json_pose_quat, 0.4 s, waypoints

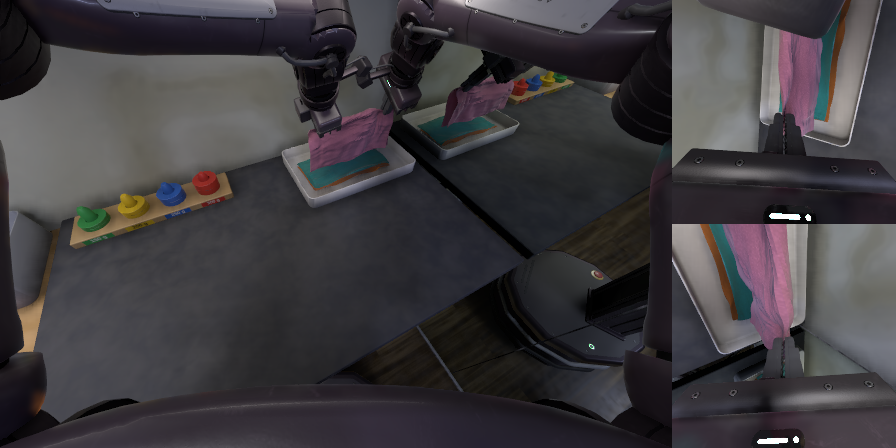R 739 -127 183, 54 5 -84, 76 40 52, 2. L 651 37 183, 54 6 -84, -76 -40 -52, 2. Base. Head 0 52. Camera 132 -1 492, 61 0 -79, 0 -100 0
{"right": {"position": [0.739, -0.127, 0.183], "rotation": [0.224, 0.518, 0.806, 0.176], "gripper": 0.002}, "left": {"position": [0.651, 0.037, 0.183], "rotation": [0.178, -0.806, 0.519, -0.223], "gripper": 0.002}, "base": [0.000, 0.000, 0.000], "head": [0.001, 0.909]}

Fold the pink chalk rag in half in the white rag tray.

{"right": {"position": [0.739, -0.125, 0.182], "rotation": [0.225, 0.518, 0.806, 0.176], "gripper": 0.001}, "left": {"position": [0.651, 0.038, 0.182], "gripper": 0.000}, "base": [0.066, 0.033, 0.000], "head": [-0.001, 0.908]}
